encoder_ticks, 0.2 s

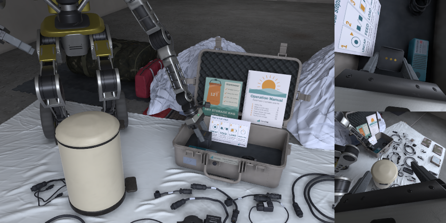R joints 30 41 -16 114 -86 82 -62, 422 -124 616, 13 82 -56, 94 8 34, 110. L joints -3 32 -25 35 -13 -13 94, 246 535 82, 33 39 -86, 77 -64 0, 59. Torso joints 13. Camera 1439 43 902, -85 22 -47, 26 97 -1
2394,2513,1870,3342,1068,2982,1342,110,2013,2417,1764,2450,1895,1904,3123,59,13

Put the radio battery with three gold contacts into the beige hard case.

2396,2512,1868,3341,1067,2983,1343,110,2042,2382,1806,2376,1821,1941,3135,49,13
